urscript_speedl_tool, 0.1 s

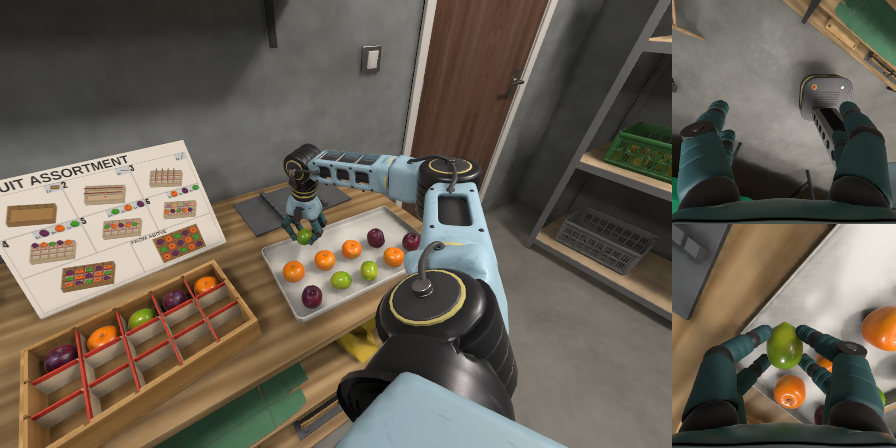R -84 493 591, -6 99 11, 96 9 -26, 23, tips 19 -19 131, 19 20 131, -19 23 131, -19 -22 131. L -416 260 -302, 0 100 0, 46 0 89, 112, tips 19 66 131, 19 -66 131, -19 -66 131, -19 66 131. Base. Head -62 38. Camera 556, 0 61 79, 100 0 0

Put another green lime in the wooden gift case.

speedl(in_tool([-0.117, -0.063, -0.124, -0.03, -0.06, 0.18]), a=5) # right
rq_move(237) # right
set_thumb([0.000, 0.000, 0.000]) # right
set_index([0.000, 0.000, 0.000]) # right
set_middle([0.000, 0.000, 0.000]) # right
set_ring([0.000, 0.000, 0.000]) # right
speedl(in_tool([0.000, 0.000, 0.000, 0.00, 0.00, 0.00]), a=5) # left
rq_move(0) # left
set_thumb([0.000, 0.000, 0.000]) # left
set_index([0.000, 0.000, 0.000]) # left
set_middle([0.000, 0.000, 0.000]) # left
set_ring([0.000, 0.000, 0.000]) # left
set_base([0.000, 0.000, 0.00])
set_head([0.00, 0.00])
